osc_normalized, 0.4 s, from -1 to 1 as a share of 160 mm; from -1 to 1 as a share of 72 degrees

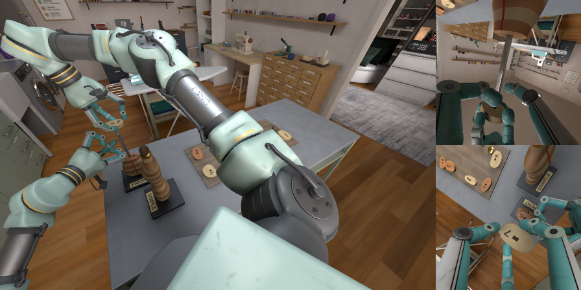R 589 -281 298, -16 -30 -94, 46 82 -34, 41, tips 0 -25 145, 28 14 146, -26 13 146. L 605 -242 220, 37 -92 -14, 64 36 -68, 9, tips 0 0 147, 17 -9 108, -16 -10 108. Base. Head -59 42. Camera 71 -73 597, 38 -63 -67, -85 -52 0

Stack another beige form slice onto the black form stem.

[0.000, 0.003, -0.181, 0.000, 0.000, 0.000, 0.63, 0.000, 0.000, 0.000, 0.000, 0.000, 0.000, 0.000, 0.000, 0.000, 0.000, 0.000, 0.000, 0.000, 0.000, 0.000, 0.87, 0.000, 0.000, 0.000, 0.000, 0.000, 0.000, 0.000, 0.000, 0.000, 0.000, 0.000, 0.000, 0.000, 0.000]
